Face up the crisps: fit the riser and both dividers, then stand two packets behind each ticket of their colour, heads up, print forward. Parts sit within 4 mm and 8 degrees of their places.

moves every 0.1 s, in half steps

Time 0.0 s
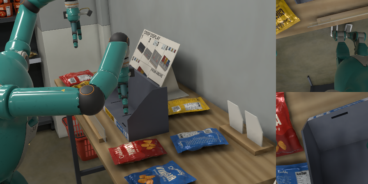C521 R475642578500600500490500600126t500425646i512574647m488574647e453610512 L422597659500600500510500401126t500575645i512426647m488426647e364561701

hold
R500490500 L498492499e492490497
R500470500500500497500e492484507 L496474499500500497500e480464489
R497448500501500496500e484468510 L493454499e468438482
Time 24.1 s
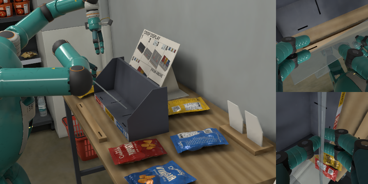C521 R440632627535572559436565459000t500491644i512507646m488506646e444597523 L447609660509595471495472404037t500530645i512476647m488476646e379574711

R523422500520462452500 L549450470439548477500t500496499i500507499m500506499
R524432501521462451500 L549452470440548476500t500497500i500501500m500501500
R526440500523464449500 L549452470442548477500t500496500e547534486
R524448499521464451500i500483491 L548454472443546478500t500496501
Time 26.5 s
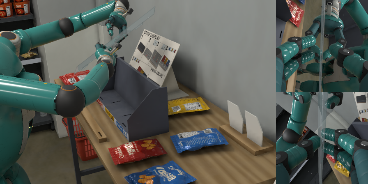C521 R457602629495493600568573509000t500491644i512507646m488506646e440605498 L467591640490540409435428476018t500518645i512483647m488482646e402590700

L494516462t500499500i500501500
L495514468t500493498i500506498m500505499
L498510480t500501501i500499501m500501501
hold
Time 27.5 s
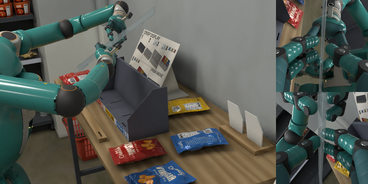C521 R457602629495493600568573509000t500491644i512507646m488506646e440605498 L466593634490540409435428476007t500513646i512489647m488489647e402593700

Lt500495500i500506500m500506500
Lt500495500i500506500m500506500
Lt500495498i500504498m500504498
Lt500487493i500510495m500510495
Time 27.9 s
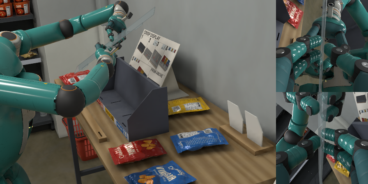C521 R457602629495493600568573509000t500491644i512507646m488506646e440605498 L466593634490540409435428476001t500510647i512492648m488493648e402593700

Lt500479487i500516491m500516491
Lt500478487i500517491m500517491
Lt500478488i500518491m500518491
Lt500478488
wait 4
Rt500510496i500491496m500492497
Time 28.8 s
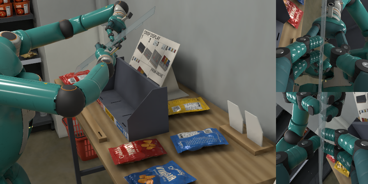C521 R457602629495493600568573509000t500491644i512507646m488506646e440605498 L466593634490540409435428476000t500508645i512493646m488493647e402593700

Rt500499500i500499500m500499500
Rt500498500i500501500m500501500
Rt500498500i500502500m500503500
Rt500497499i500504499m500504499
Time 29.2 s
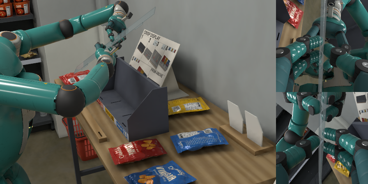C521 R457602629495493600568573509003t500489645i512509647m488508646e440605498 L466593634490540409435428476000t500508645i512493647m488493647e402593700

Rt500492500i500509500m500510500
Rt500483501i500518500m500518501
Rt500477501i500524501m500524501
Rt500480500i500521500m500521500
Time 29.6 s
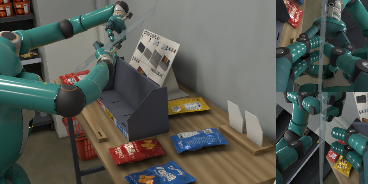C521 R457602629495493600568573509034t500473646i512525647m488524647e440605498 L466594634490540409435428476000t500508645i512493647m488493647e402593700

Rt500488500m500514500
hold
Rt500498500
hold
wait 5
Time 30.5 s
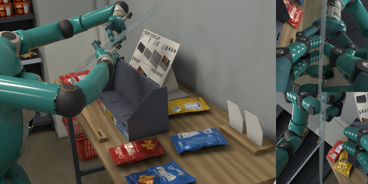C521 R457602629495493600568573509060t500461645i512538646m488538647e440605498 L466593634490540409435428476000t500508645i512493647m488493647e402593700

R502500488
R502502468
R502504446
R503504431499502502500
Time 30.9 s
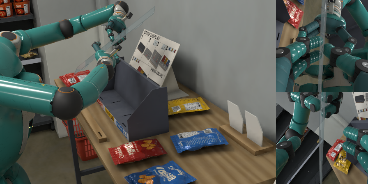C521 R457603622495493600568573508060t500461645i512538646m488538647e438605493 L466594634490540409435428476000t500508645i512493647m488493647e402593700

R504504421496512515500
R504508414489528537500
R501510412482540552500
R500510413480544558500
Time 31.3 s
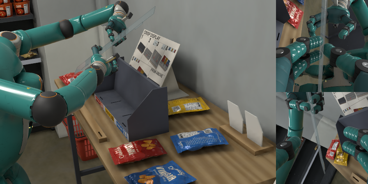C521 R459604604514503599549587491060t500461645i512538646m488538647e430599474 L466593634490540409435428476000t500508645i512493647m488493647e402593700

R501510414480546561500e451426436 L494506498507502498500
R503510416479548562500 L488520493518504494500e496482502
R505512417479548562500 L478532485529508490500
R506508415477548561500 L469540481540512485500
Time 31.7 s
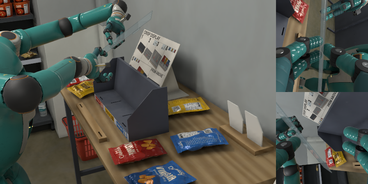C521 R460607586540529587499595468060t500461645i512538646m488538647e419581463 L464597632489551414431434469000t500508645i512493647m488493647e401590701

R506512415476548563500 L463558476549514483500
R507508417478550564500e463434489 L458562472556518478500
R506508418479548562500 L455566470560518476500
R507510417478548564500 L454570468563518476500
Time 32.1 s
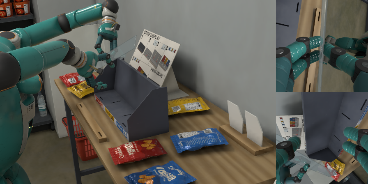C521 R462610569547559566450579464060t500461645i512538646m488538647e411567459 L456610628489578438421456458000t500508645i512493647m488493647e402585700

R508504419477548561500 L452566467563518476500
R509508421479548562500 L452572467561520477500e534474463
R511508425480544558500 L458574472556518478500
R512506433482538552500 L467574477549516480500
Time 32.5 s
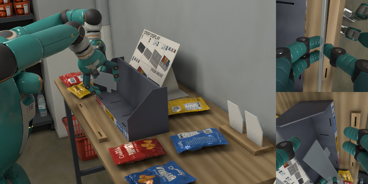C521 R463612548529588537409537483060t500461645i512538646m488538647e410562461 L445628621501599486409495458000t500508645i512493646m488493647e409580693

R511508447484532543500 L486572486534510486500
R508504461488524531500 L507566498516504492500
R503502477492516519500 L521564506
R502502491 L524560509
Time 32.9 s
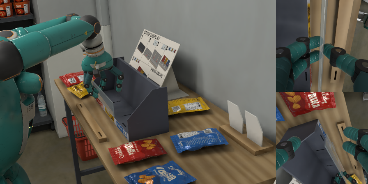C521 R464614539511596525401512499060t500461645i512538646m488538647e413562464 L446643620507600503408507462000t500508645i512493647m488493647e414585688

L521552509
L518542506
L512528504
hold
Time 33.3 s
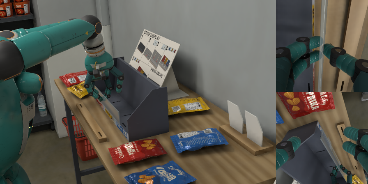C521 R464614538511596525401511499060t500461645i512538646m488538647e413562464 L450653622507600502408507462000t500508645i512493647m488493647e415590688

hold
L500498500
hold
L504500501502500501500
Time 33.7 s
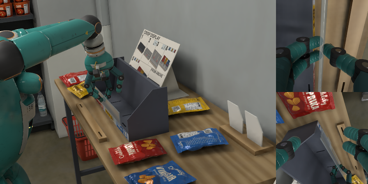C521 R464614539511596525401512499060t500461645i512538646m488538647e413562464 L450653622507600502408507462000t500508645i512493647m488493647e415590688

L509504505
L515504507503500500500
L518506506504498498500
L518504506504498498500
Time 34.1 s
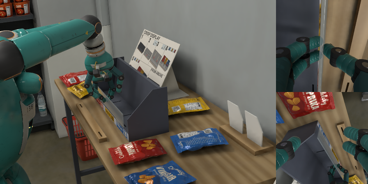C521 R464614539511596525401512499060t500461645i512538646m488538647e413562464 L453654623507600504408508462000t500508645i512493647m488493647e416591687

L519502508
L522500507
L524500509
L518500506
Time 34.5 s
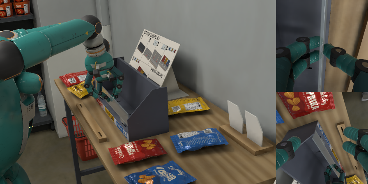C521 R464614539511596525401512499060t500461645i512538646m488538647e413562464 L458655625507600505408508462000t500508645i512493647m488493647e416591686

hold
L502498501
L500498500
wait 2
L500506500
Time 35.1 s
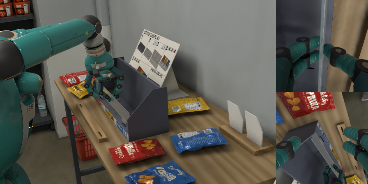C521 R464614539511596525401512499060t500461645i512538646m488538647e413562464 L458655625507600505408509462000t500508645i512493647m488493647e416591686

L500514500
L500516500
L500512500
L497512500
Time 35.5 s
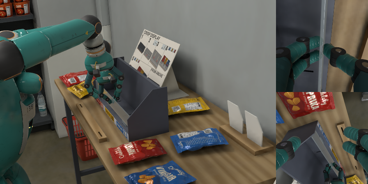C521 R464614539511596525401512499060t500461645i512538646m488538647e413562464 L458657626507600505408509462000t500508645i512493647m488493647e416593686

L498514499
L500518500
L501516498
L501510498
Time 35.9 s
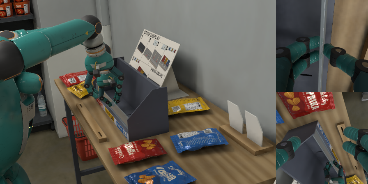C521 R464614539511596525401512499060t500461645i512538646m488538647e413562464 L458661626507600506408509462000t500508645i512493647m488493647e416595686

hold
hold
R501500498
L498502499t500484492i500514493m500514493
L498500499t500494498i500505498m500505498
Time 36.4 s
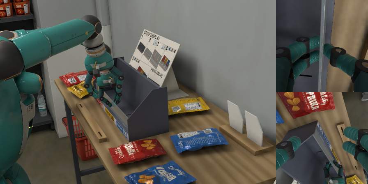C521 R464614538511596525401512499060t500461645i512538646m488538647e413562464 L458661626507600506408509462000t500508645i512493647m488493647e416595686

Lt500501500i500499500m500499500
Lt500502500i500498500m500498500
L501500498t500503500i500497500m500497500
Lt500504500i500496500m500496500
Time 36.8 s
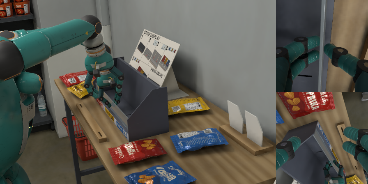C521 R464614538511596525401512499060t500461645i512538646m488538647e413562464 L458661625507600505408509462004t500512645i512490647m488490647e416595686

L500496500t500513500i500488500m500487500
L499484502t500517500i500482500m500482500e500484500
L502470501
L502456501
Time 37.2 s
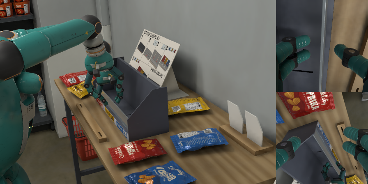C521 R464614538511596525401512499060t500461645i512538646m488538647e413562464 L458657625507600505408509462037t500528646i512474647m488474647e416592686

L500452500
L500456500
L499468502
L500480500
